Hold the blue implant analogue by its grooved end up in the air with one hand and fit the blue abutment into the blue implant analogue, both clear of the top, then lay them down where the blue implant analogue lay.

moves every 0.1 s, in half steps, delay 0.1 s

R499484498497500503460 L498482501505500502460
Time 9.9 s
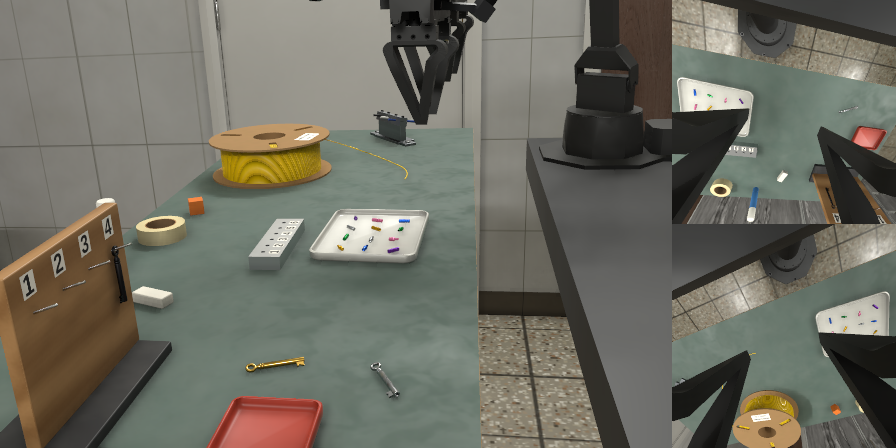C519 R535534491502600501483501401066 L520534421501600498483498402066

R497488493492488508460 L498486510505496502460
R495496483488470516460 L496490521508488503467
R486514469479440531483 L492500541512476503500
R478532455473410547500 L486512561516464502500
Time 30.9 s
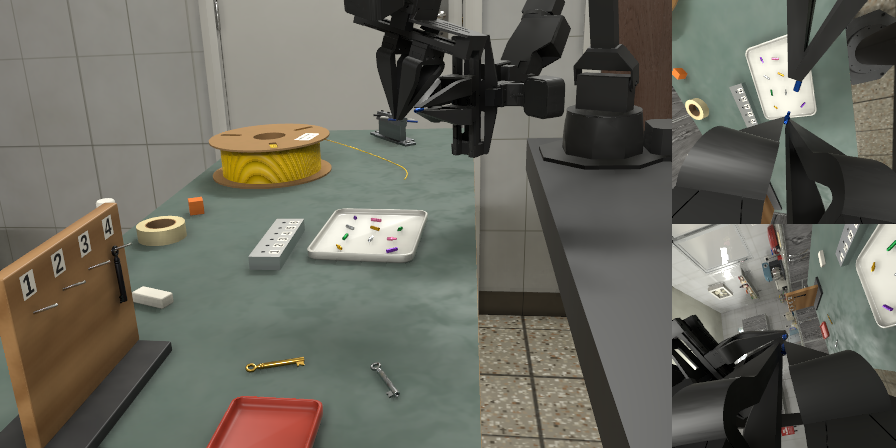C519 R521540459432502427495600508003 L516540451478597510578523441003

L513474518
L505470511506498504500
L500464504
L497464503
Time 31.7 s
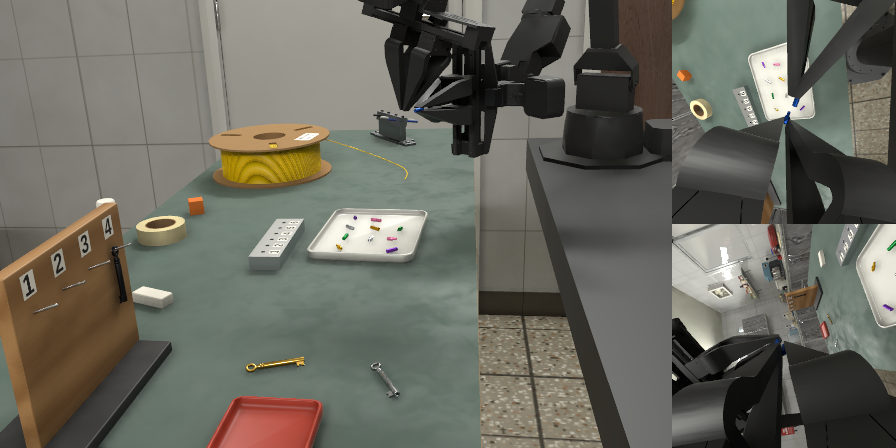C519 R521540459432502427495600508003 L518538454476597509578524442003

R493448499 L507472501
R493444499 L508472503
hold
hold
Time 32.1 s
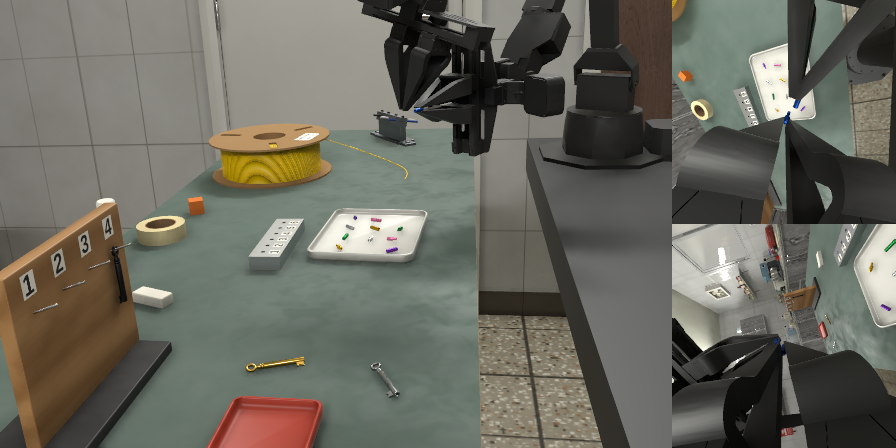C519 R520539459432504427496599509003 L518538454476597509578524442003

hold
R493460499 L505470502
R493462499 L503468501
hold
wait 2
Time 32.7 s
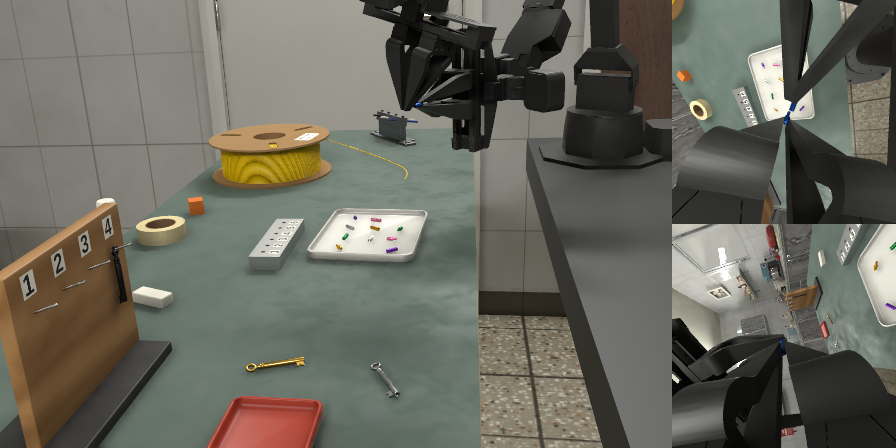C519 R520538459432504427496600509003 L519538454476597508578524442003

L516466511511508500500
L525464517514514496500
L527462516
L528462514514510498500
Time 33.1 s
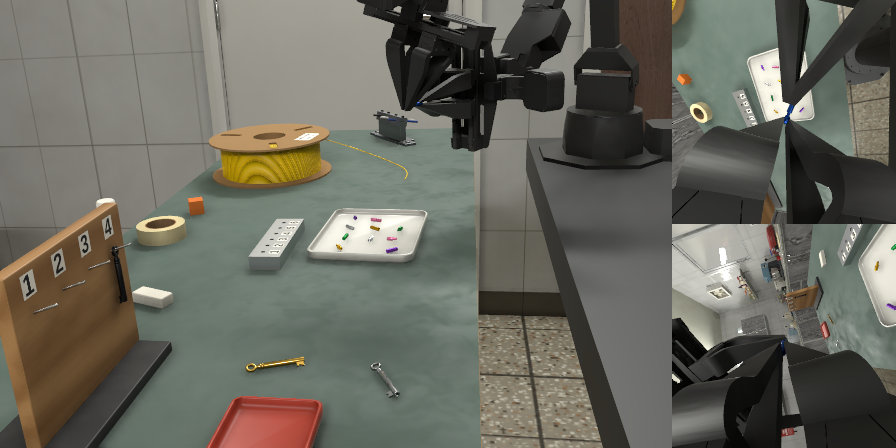C519 R520538459432503427496600509003 L519538455478597510577524440003

hold
hold
R494466496482500495500
R494466496473502484500
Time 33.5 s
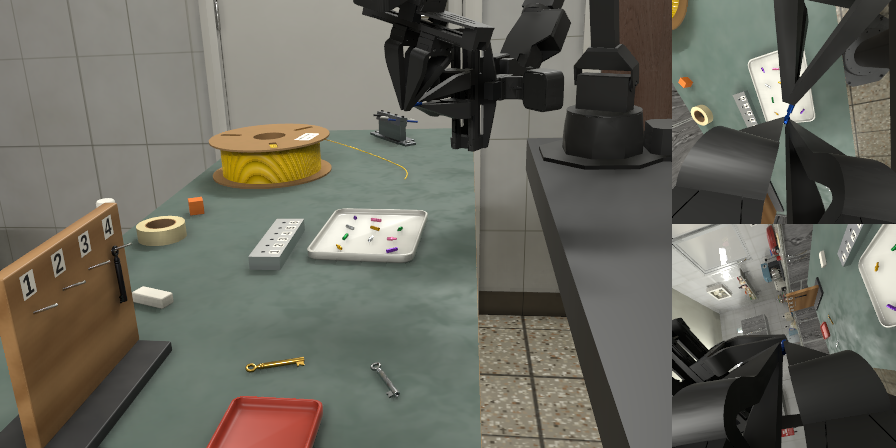C519 R520538459432503427496600509003 L519538455478597511576524440003

R495466498464502474500
R495466498462502473500
R495468498470500481500
hold
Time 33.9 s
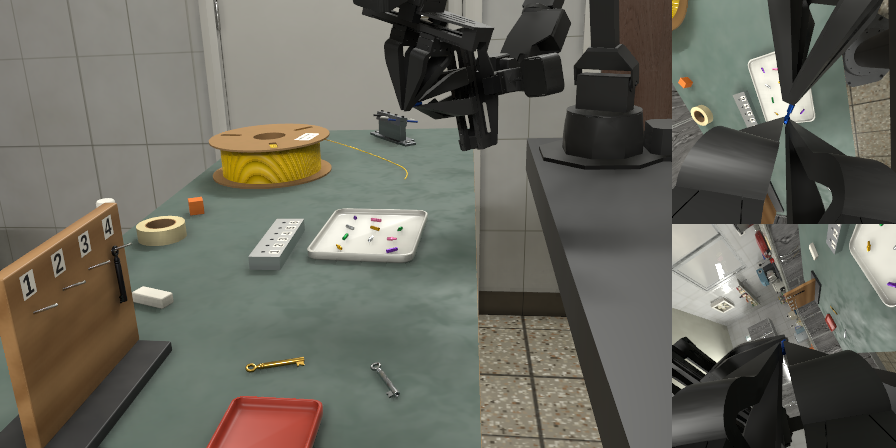C519 R520538459431503427512599493003 L519538455478597511576524440003

hold
R495468498482502493500
R495470498472502482500
R495468498464502472500
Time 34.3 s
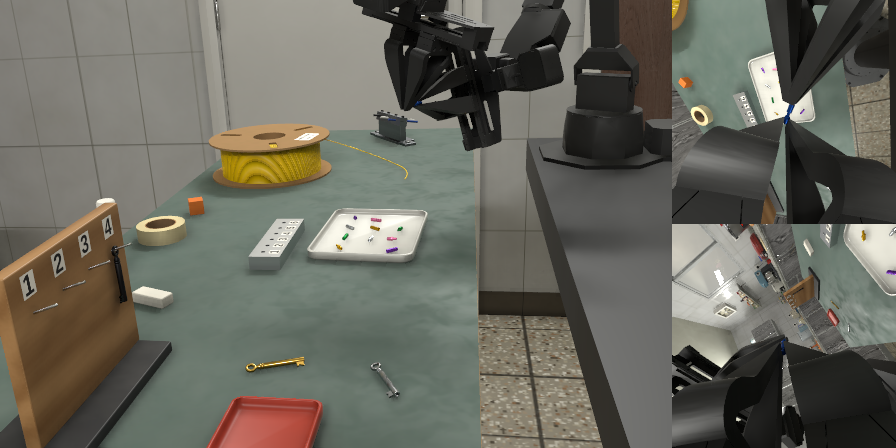C519 R520538459431503427518597487003 L519538455478597511576524440003

R495468498464502472500
R495468498472500482500
R495468498481500491500
hold
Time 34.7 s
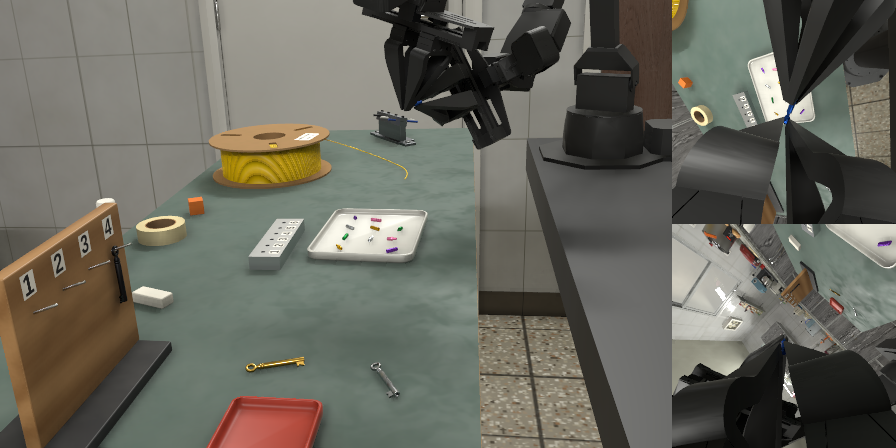C519 R520538459431503427533590472003 L519538455479597511576524440003

hold
R495470498482502495500
R494470496473502484500
R494470496464502474500
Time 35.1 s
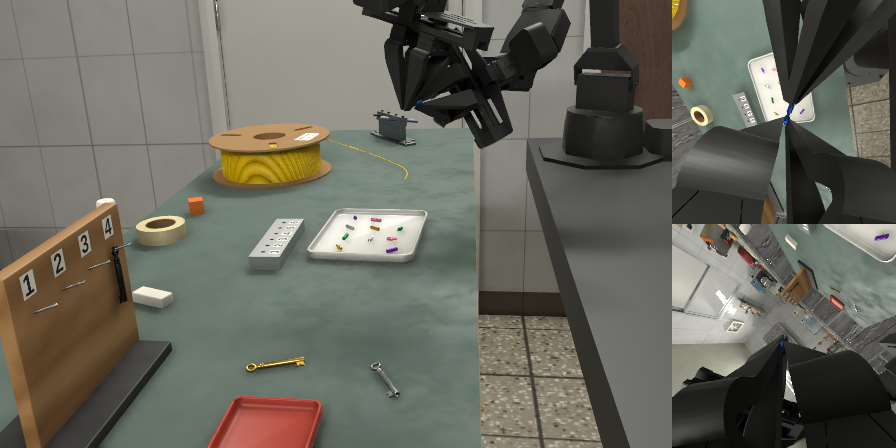C519 R520538459431503427537588469003 L519538455479597512576524440003

R494472496464500472500
R494472496471500480500
hold
hold
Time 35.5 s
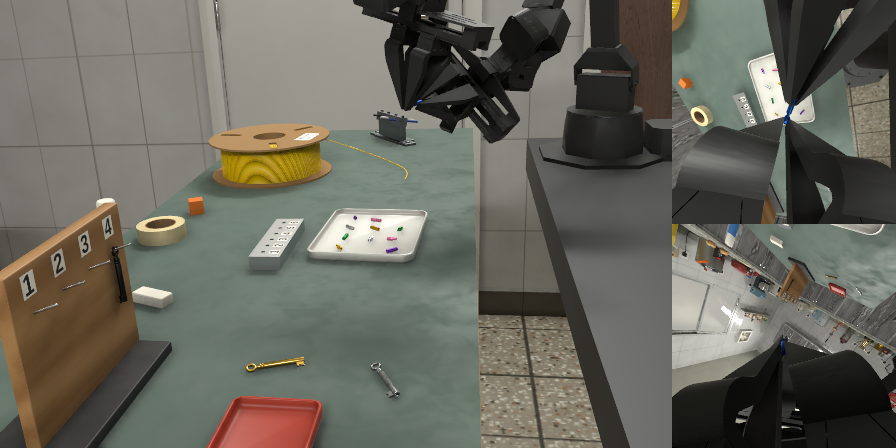C519 R520538459431503427550575456003 L519538455479597512576524440003

R495472498494500505500 L531464515516506493500
R495472498497500508500 L537462519525506487500
R495472498498500510500 L537462519525506487500
L537462519
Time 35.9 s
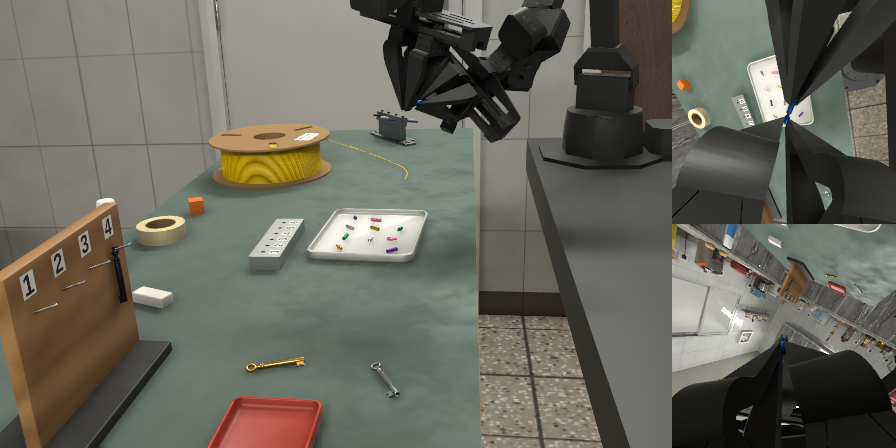C519 R520538459431503427550574456003 L519538455482597515578523441003

hold
hold
L542470521505506502500
L546478524501502506500
L546478525499502507500
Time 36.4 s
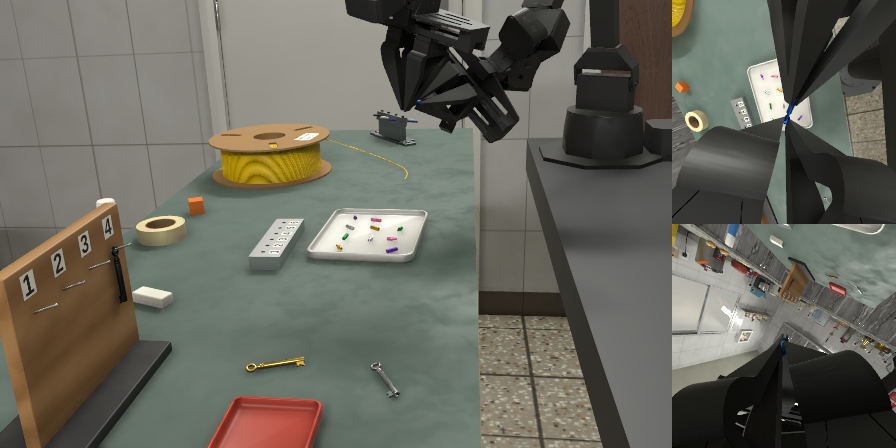C519 R520537459431503427549575456003 L519538455484597518578523442003

hold
hold
L523478516507504501500
L504474505509502500500
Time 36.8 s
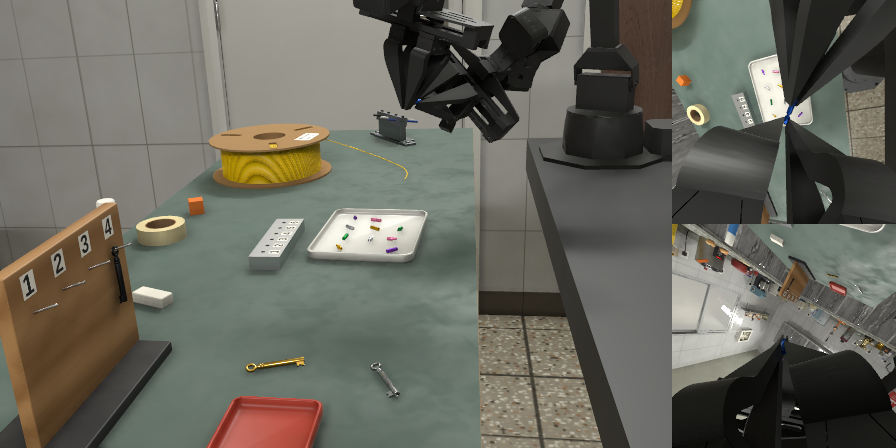C519 R520537459432502427549575456003 L519538455481597513579523444003

L499474503509500500500
hold
L501472502
hold
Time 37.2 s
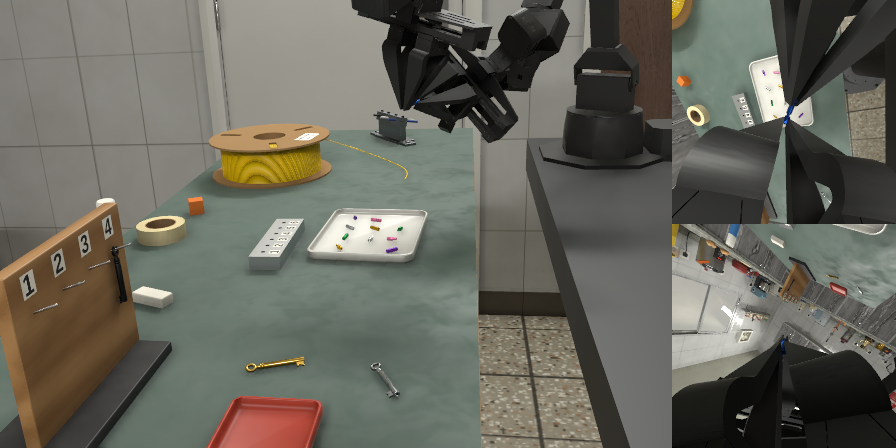C519 R520537460431502427549575456003 L518538455481597514579524444003

hold
L522476514498514510500
L540482526491524515500
L543482529489526516500
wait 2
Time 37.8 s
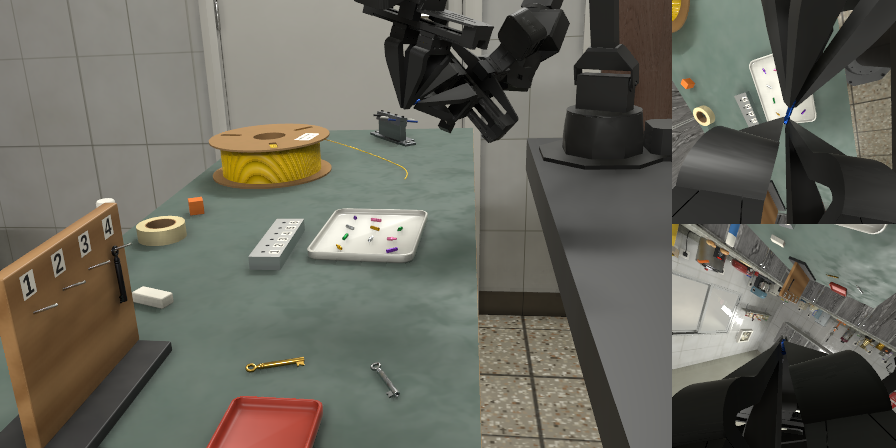C519 R520537460431502427549575456003 L519538456477597510575524438003

hold
L557484534506512499500
L571484541507512497500
L573484542
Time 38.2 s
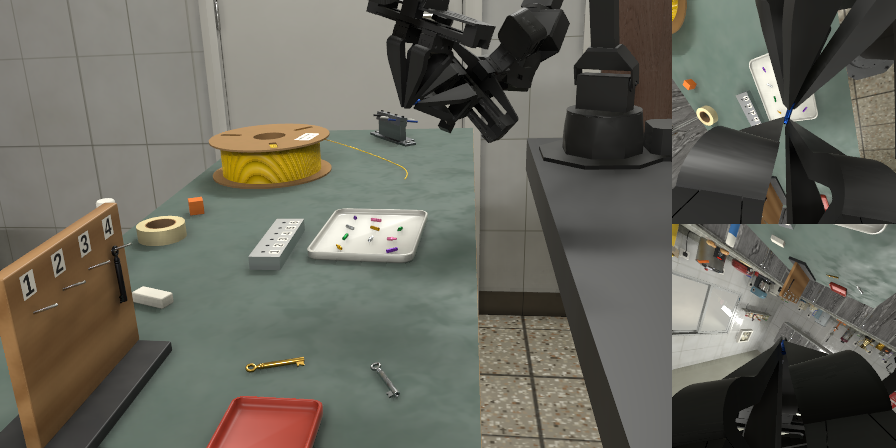C519 R520537460431502427549575456003 L519538456475597508573524436003

L575484541509514496500
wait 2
L574478539511516495500
L573474540513516494500
hold
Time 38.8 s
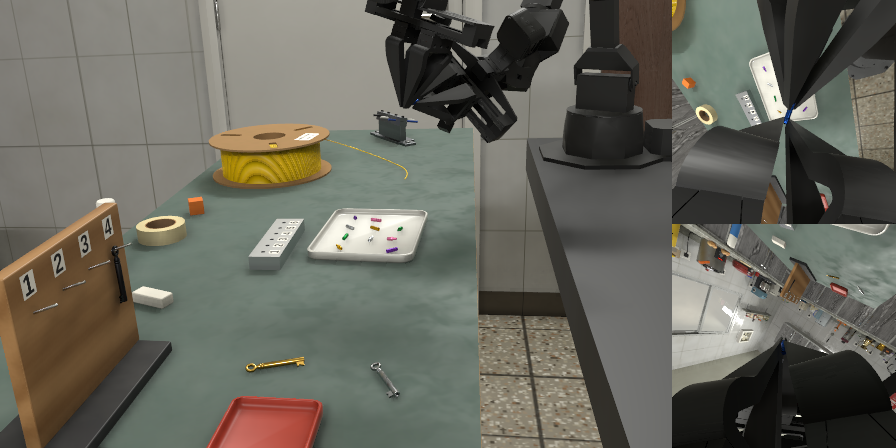C519 R519537460431502428549575456003 L518538456475597507574524437003

L566474536513514494500
L537472525511508500500
L509472511508504503500
L501472508506502504500
hold
L501472508
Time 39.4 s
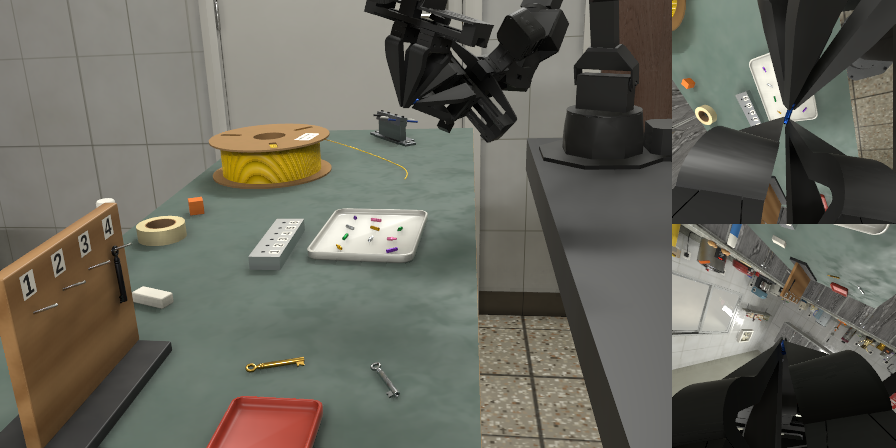C519 R519537460431502428549575456003 L518538456476597507574523437003

hold
R502474490495498504527
hold
hold
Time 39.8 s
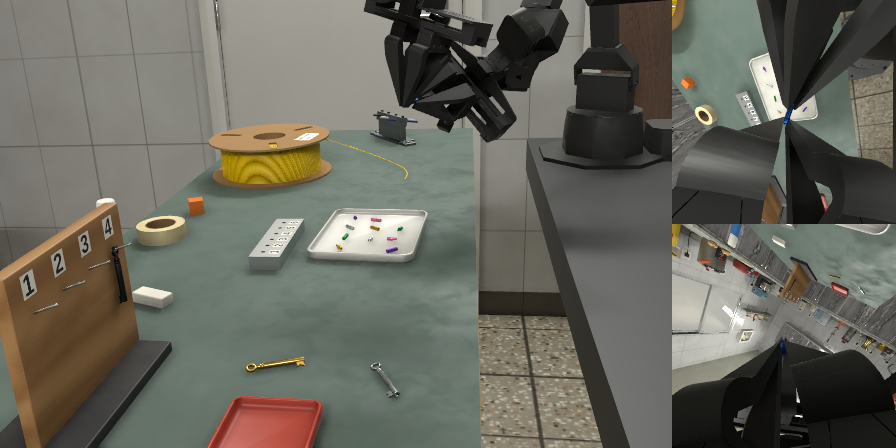C519 R519537460431502428549575456019 L518538456476597507574523437003

hold
R504474494496500506500
R515472509504500514500
R531472530514498527500 L501476506
R557476558530498543500 L490476502508500503500
